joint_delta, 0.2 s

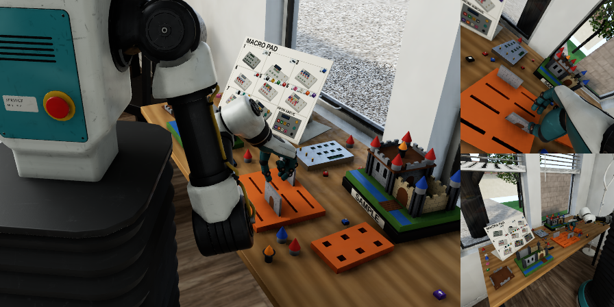R joints -19 16 123 -20 -90 68, 305 -391 115, -1 0 -100, 45 -90 -1, 23, tips 15 28 125, 24 65 125, 7 66 125, -10 40 66, -21 39 59. Torso joints 436. Base. Camera -653 -356 728, 86 7 -50, 9 -100 0

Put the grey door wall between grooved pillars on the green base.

R487482472479541511501t500500500m500500500r500500500l501500499
